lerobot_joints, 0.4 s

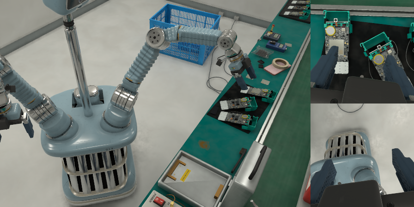R joints -21 9 2 71 -20 108 19, 424 -202 170, 0 0 -100, 0 -100 0, 94. L joints -29 -20 -71 73 -32 59 -16, 246 755 109, 39 47 -79, 63 -77 -14, 76. Torso joints 251. Camera 1104 127 894, -70 16 -69, 21 98 1
{"right_j1.pos": -21.5, "right_j2.pos": 9.1, "right_j3.pos": 2.0, "right_j4.pos": 70.6, "right_j5.pos": -19.5, "right_j6.pos": 107.7, "right_j7.pos": 18.7, "right_grip.pos": 100, "left_j1.pos": -29.2, "left_j2.pos": -19.9, "left_j3.pos": -71.1, "left_j4.pos": 72.8, "left_j5.pos": -32.0, "left_j6.pos": 59.5, "left_j7.pos": -16.1, "left_grip.pos": 81, "t1.pos": 250.8}

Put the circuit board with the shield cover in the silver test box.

{"right_j1.pos": -21.4, "right_j2.pos": 9.1, "right_j3.pos": 2.0, "right_j4.pos": 70.5, "right_j5.pos": -19.6, "right_j6.pos": 107.7, "right_j7.pos": 18.7, "right_grip.pos": 100, "left_j1.pos": -45.5, "left_j2.pos": -23.5, "left_j3.pos": -89.4, "left_j4.pos": 59.3, "left_j5.pos": -30.6, "left_j6.pos": 71.2, "left_j7.pos": -15.3, "left_grip.pos": 81, "t1.pos": 250.9}
